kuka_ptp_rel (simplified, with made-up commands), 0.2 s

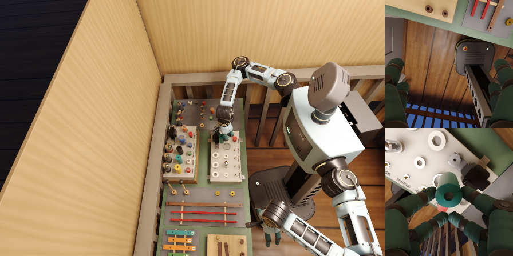R joints 63 61 -72 127 -104 93 -51, 377 -207 994, 0 -1 -100, 40 -92 1, 26, tips 19 -21 131, 19 21 131, -19 7 126, -19 -8 127. L joints 103 85 -88 133 -79 100 -41, 340 300 1120, 0 0 -100, 0 -100 0, 112, tips 19 66 131, 19 -66 131, -19 -66 131, -19 66 131. Torso joints 782. Base. Camera 537 432 2176, 0 -53 -85, -97 19 -12

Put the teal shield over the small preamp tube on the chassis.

R: PTP_REL {A1 1.47, A2 -11.53, A3 -1.27, A4 -3.93, A5 -1.42, A6 3.18, A7 6.81}
R: GRIP(11.5)
L: PTP_REL {A1 0.02, A2 0.04, A3 0.02, A4 0.07, A5 0.02, A6 0.01, A7 0.03}
